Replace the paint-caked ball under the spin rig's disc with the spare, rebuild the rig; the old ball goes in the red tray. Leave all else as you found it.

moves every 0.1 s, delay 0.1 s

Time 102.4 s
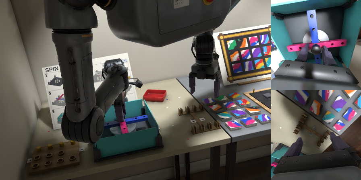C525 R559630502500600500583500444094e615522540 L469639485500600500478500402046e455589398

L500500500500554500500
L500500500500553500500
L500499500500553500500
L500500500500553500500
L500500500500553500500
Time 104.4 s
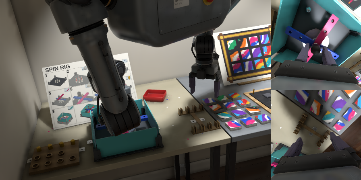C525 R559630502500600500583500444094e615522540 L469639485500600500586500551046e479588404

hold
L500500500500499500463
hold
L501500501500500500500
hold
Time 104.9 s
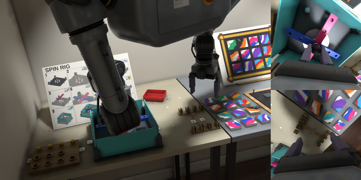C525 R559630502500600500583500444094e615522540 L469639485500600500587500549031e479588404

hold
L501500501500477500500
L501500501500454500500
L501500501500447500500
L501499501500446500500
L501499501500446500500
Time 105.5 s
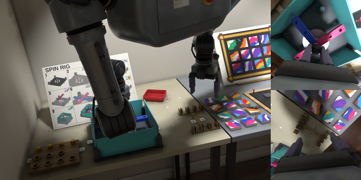C525 R559630502500600500583500444094e615522540 L469639485500600500549500587031e475589401

L501499501500446500500
L501500500500446500500
L501500500500447500500
L501500500500447500500
L501500500500447500500
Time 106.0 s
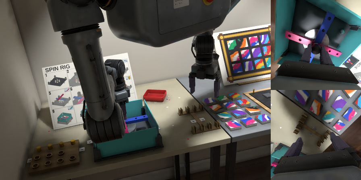C525 R559630502500600500583500444094e615522540 L469639485500600500450500587031e469589397

L501500500500447500500
L501500500500447500500
L501500500500446500500
L501500500500446500500
L501500500500447500500
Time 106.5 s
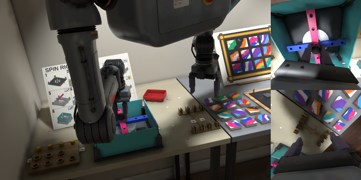C525 R559630502500600500583500444094e615522540 L469639485500600500400500502031e463589395

L501499500500447500500
L501499500500447500500
L501499500500446500500
L501499500500447500500
L501499500500447500500
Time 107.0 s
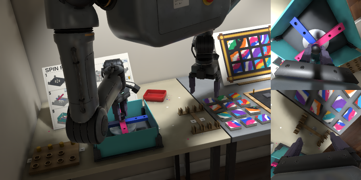C525 R559630502500600500583500444094e615522540 L469639485500600500447500415031e457589397

L501499500500446500500
L501500500500447500500
L501500501500447500500
L501500501500447500500
L501499501500447500500
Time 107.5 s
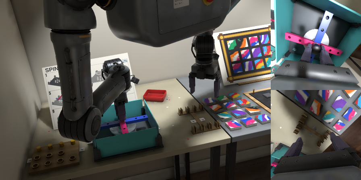C525 R559630502500600500583500444094e615522540 L469639485500600500545500411031e451589401

L501499501500447500500
L501499501500446500500
L501499501500450500515
L501500501500470500500
L501500501500490500500
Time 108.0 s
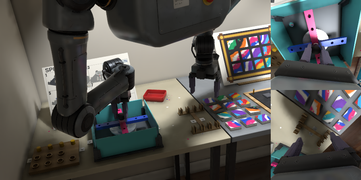C525 R559630502500600500583500444094e615522540 L469639485500600500600500490031e446588407

hold
hold
hold
L499500500500504500500
L500500500500523500500
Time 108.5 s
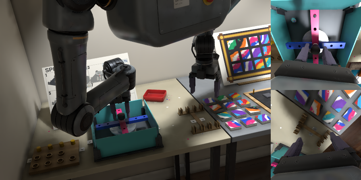C525 R559630502500600500583500444094e615522540 L469639485500600500600500500046e445588408

L500500500500544500500
L500500500500552500500
L500499500500553500500
L500499500500554500500
L500500500500554500500
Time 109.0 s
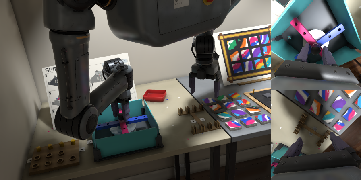C525 R559630502500600500583500444094e615522540 L469639485500600500573500431046e449589403

L500501500500553500500
L500500500500553500500
L500499500500553500500
L500500500500553499500
L500500500500553499500
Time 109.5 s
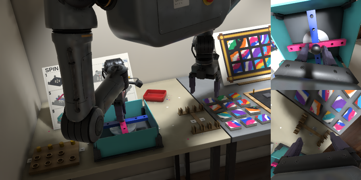C525 R559630502500600500583500444094e615522540 L469639485499600500478499402046e454589398

L500500500500553500500
L500500500501553500500
L500500500500553500500
L500500500500553500500
L500500500500553500500
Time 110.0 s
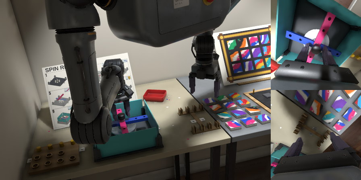C525 R559630502500600500583500444094e615522540 L469639485500600500405500468046e461589395

L500500500500553500500
L500500500500553500500
L500500500500553500500
L500500500500553500500
L500500500500553500500
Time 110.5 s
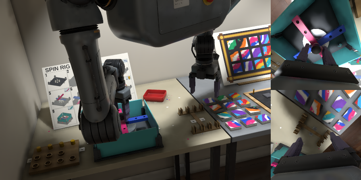C525 R559630502500600500583500444094e615522540 L469639485500600500423500564046e467589396

L500500500500553500500
L500500500500553500500
L500500500500553500500
L500500500500553500500
L500500500500553500500
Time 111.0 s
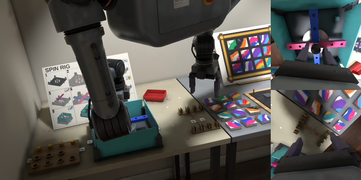C525 R559630502500600500583500444094e615522540 L469639485500600500515500599046e474589399

L500500500500553500500e515498512
L500500500500550500460
L500500500500531500460
L500500500500512500460
L500500500500502500460
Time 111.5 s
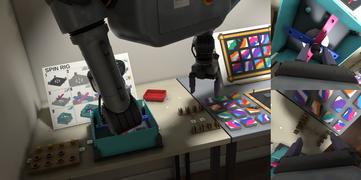C525 R559630502500600500583500444094e615522540 L469639485500600500586500551042e480588404

L501500501500500500469
hold
hold
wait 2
L501500501500477500500
L501500501500454500500
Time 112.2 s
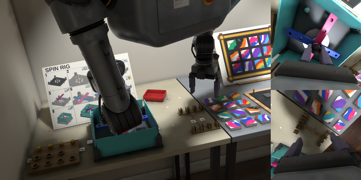C525 R559630502500600500583500444094e615522540 L469639485500600500585500553031e480588405

L501500501500447500500
L501500501500447500500
L501500501500446500500
L501500501500446500500
L501500501500447500500
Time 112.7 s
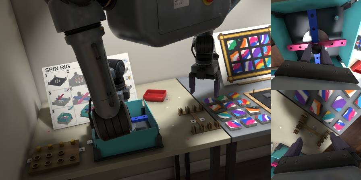C525 R559630502500600500583500444094e615522540 L469639485500600500500500600031e474589399

L501500500500447500500
L501500500500447500500
L501500500500447500500
L501500500500447500500
L501500500500447499500
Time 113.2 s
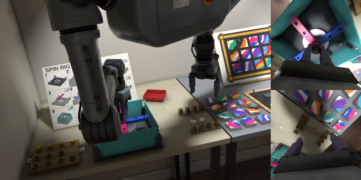C525 R559630502500600500583500444094e615522540 L469639485500600500415499552031e466589396

L501500500500448499500
L501500500500448500500
L501500500500447500500
L501500500500446499500
L501500500500447499500
